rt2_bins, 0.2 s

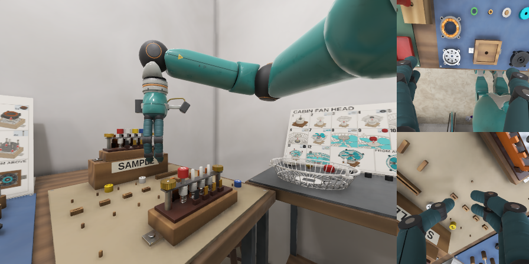R 487 -254 99, 0 -1 -100, -79 61 -1, 24, tips 0 -21 145, 12 19 146, -12 20 146. L 423 285 272, 0 0 -100, 0 -100 0, 126, tips 0 75 145, 12 -74 147, -12 -74 147. Base. Head -46 1. Camera 160 -65 163, 70 -72 -2, -72 -70 0

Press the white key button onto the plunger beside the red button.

0 163 123 118 131 124 73 207 128 128 128 128 128 128 128 128 128 128 128 128 128 128 128 0 128 128 128 128 128 128 128 128 128 128 128 128 128 128
